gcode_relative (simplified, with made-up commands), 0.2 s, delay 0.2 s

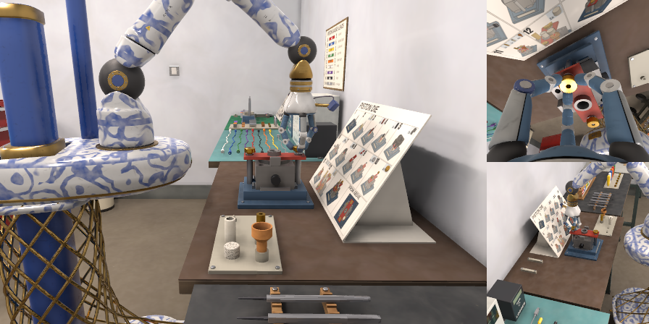R 520 -74 150, 1 2 -100, -95 -32 -1, 24, tips 0 -19 146, 18 10 146, -18 10 146. Base. Camera 156 -967 337, 22 95 -24, 97 -23 -1

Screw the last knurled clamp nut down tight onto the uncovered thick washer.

G91 G1 X0.0 Y-0.6 Z-0.3 A0.0 B0.2 C-14.6 S9.5
